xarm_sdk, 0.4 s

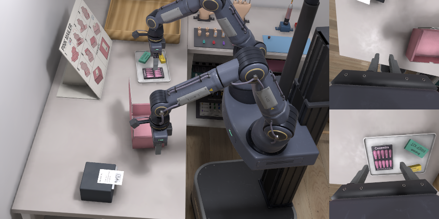R 443 -353 80, 0 0 -100, -1 -100 0, 86. L 506 206 136, 0 0 -100, -2 -100 0, 26. Base. Camera 705 1253 1393, -14 -69 -71, -99 15 5
right.set_servo_cartesian([443.0, -352.9, 80.0, -179.9, 0.0, -0.3])
right.set_gripper_position(665)
left.set_servo_cartesian([506.2, 206.2, 135.9, 179.9, 0.1, -1.2])
left.set_gripper_position(204)
base.move(0.0, 0.0, 0.0)

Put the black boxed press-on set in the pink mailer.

right.set_servo_cartesian([442.2, -352.8, 39.9, -179.9, 0.0, 0.2])
right.set_gripper_position(642)
left.set_servo_cartesian([506.2, 206.0, 135.9, 179.9, 0.1, -1.2])
